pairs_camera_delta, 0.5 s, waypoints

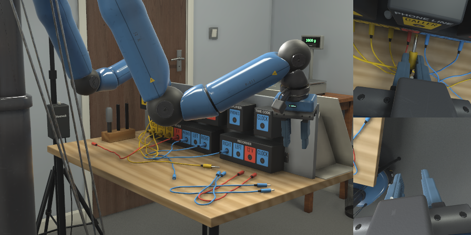R 298 60 1225, 12 91 41, 89 8 -44, 34. L -39 -38 1947, 27 88 39, 63 14 -76, 13. Base. Camera 500, 0 -98 -19

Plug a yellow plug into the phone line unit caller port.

R: position x=+0 y=+0 z=+0 rotation rx=+0.0 ry=+0.1 rz=+0.0 | L: position x=+11 y=+0 z=+8 rotation rx=+0.0 ry=-0.2 rz=+0.7 grip=-13 | base forward=+0 left=+0 turn_left=+0.0
